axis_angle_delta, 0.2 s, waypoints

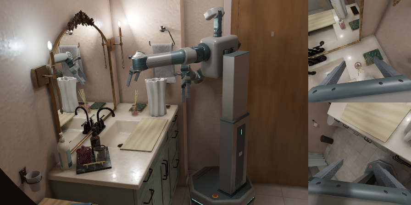R 169 253 185, -35 41 -84, 75 -42 -52, 128. L 592 442 295, 44 6 -90, 29 -95 8, 110. Base. Camera -1256 1882 958, 70 -63 -34, -69 -72 -6

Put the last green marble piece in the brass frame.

right position: 0.0 0.0 0.0; rotation: -0.09 -0.45 -0.89 0.9
left position: -0.5 0.2 0.1; rotation: -0.02 -0.32 0.95 0.4
base: -0.1 0.1 0.0
